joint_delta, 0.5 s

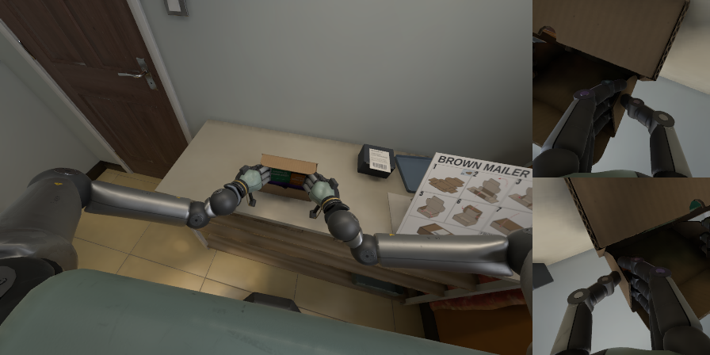R joints 61 43 -116 118 56 -49 -23, 577 -80 908, 91 29 -29, -19 93 31, 0, tips 0 -9 144, 23 5 146, 0 7 147, -23 9 146. L joints 58 50 -110 118 44 -42 -17, 587 102 906, 89 -33 -30, 24 92 -30, 0, tips 0 7 143, 23 -1 146, 0 -8 147, -23 -7 146. Torso joints 725. Base. Head 10 52. Camera 126 13 1445, 60 11 -79, 17 -99 0

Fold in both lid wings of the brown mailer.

R415458496424645619387500t500513493i500493497m500491496r500487494 L433455468426667612388500t500489495i500505496m500512494r500510496 B500500500 E499500
